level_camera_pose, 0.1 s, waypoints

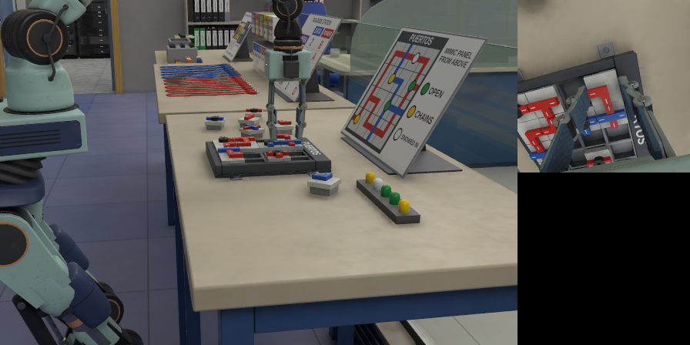R 62 316 1461, -1 100 0, 99 1 16, 46. Base. Camera 1217, 0 27 96, 100 0 0
R515579615499600500599501516046 B500500500

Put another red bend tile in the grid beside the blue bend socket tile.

R515580615499600500599501516035 B501500500
